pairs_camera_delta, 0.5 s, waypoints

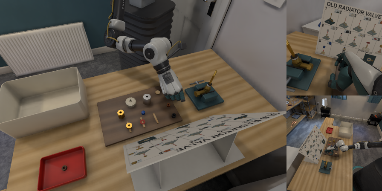R 161 0 647, 42 51 75, 20 75 -63, 16, tips 18 25 107, 17 69 108, 7 43 74, -10 40 66, -22 39 59. Base. Camera 584, -1 -61 -79

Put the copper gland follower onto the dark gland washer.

position x=-42 y=+46 z=+38 rotation rx=+0.1 ry=-0.2 rz=-0.5 grip=+1 index index_x=+0 index_y=+0 index_z=+0 middle middle_x=+0 middle_y=+0 middle_z=-1 ring ring_x=+0 ring_y=+0 ring_z=+0 little little_x=+0 little_y=+0 little_z=+0 | base forward=+0 left=+0 turn_left=+0.0
